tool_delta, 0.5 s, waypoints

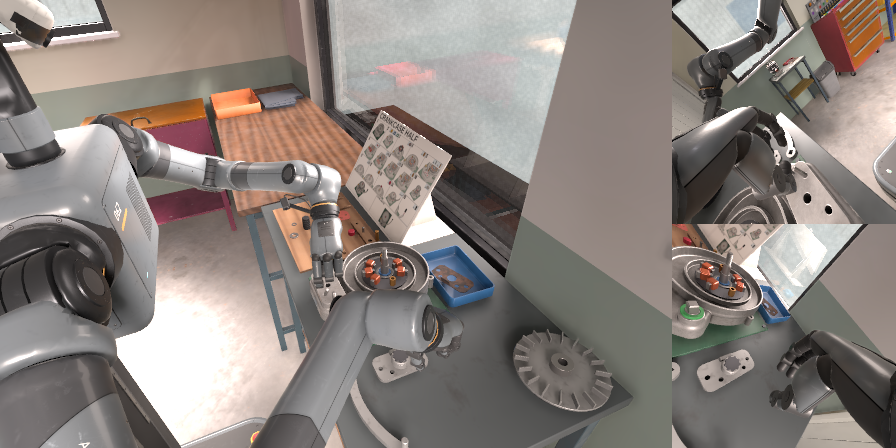R 118 569 390, 0 100 -3, 70 2 71, 30, tips 17 24 123, 26 70 125, 6 70 124, -13 41 66. L -70 564 583, 0 98 -20, -10 20 98, 10, tips 17 -28 108, 26 -65 109, 6 -44 75, -13 -40 67. Base. Camera 702, -5 58 82, 100 8 0

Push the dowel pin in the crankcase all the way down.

R500499501500500493501t500500500i500500500m500500500r500500500 L499503505495499497501t500501500i500501500m500500499r500500500 B500500500
